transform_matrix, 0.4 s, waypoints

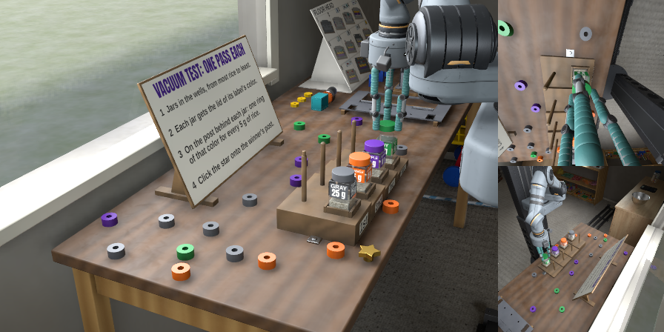R 377 -307 120, 0 0 -100, -69 -72 -1, 40. Base. Camera 71 939 590, 43 -80 -42, -89 -46 -4
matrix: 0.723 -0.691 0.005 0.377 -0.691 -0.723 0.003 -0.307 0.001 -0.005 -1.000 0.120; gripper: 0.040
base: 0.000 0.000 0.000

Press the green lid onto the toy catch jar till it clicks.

matrix: 0.723 -0.691 0.006 0.376 -0.691 -0.723 -0.001 -0.306 0.005 -0.004 -1.000 0.115; gripper: 0.032
